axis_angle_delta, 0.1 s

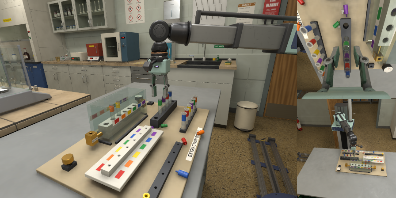R 701 325 1005, 0 0 -100, 100 2 0, 34. Base. Camera 457 888 1193, 44 -84 -32, -89 -45 -3

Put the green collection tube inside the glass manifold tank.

position: 0.0 -0.1 -2.3; rotation: -0.88 0.47 0.10 0.1
base: 0.0 0.0 0.0
